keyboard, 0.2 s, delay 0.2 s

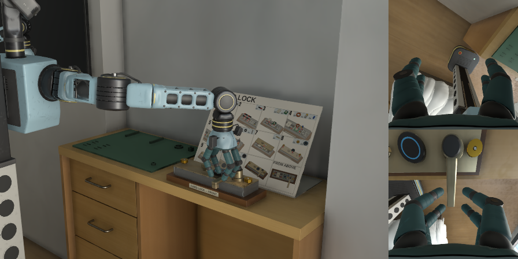R 82 512 1335, 0 100 0, 76 0 -65, 32, tips 19 -24 131, 19 24 131, -19 24 131, -19 -24 131. L -701 356 1998, 0 100 0, 98 0 -21, 112, tips 19 66 131, 19 -66 131, -19 -66 131, -19 66 131. Base. Camera 613, 0 27 96, 100 0 0

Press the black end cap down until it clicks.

R> f4
